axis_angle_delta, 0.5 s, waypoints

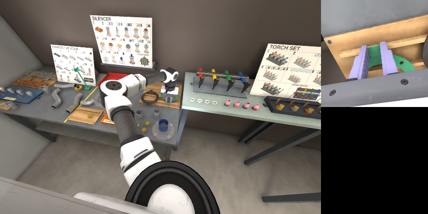R 812 68 33, 0 1 -100, -1 100 1, 21. Base. Head 11 49. Camera 247 15 610, 65 13 -75, 20 -98 0

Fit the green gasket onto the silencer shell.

position: -6.5 4.3 13.6; rotation: 0.85 -0.48 0.21 0.1; gripper: 0.0
base: 0.0 0.0 0.0
head: -0.1 0.0
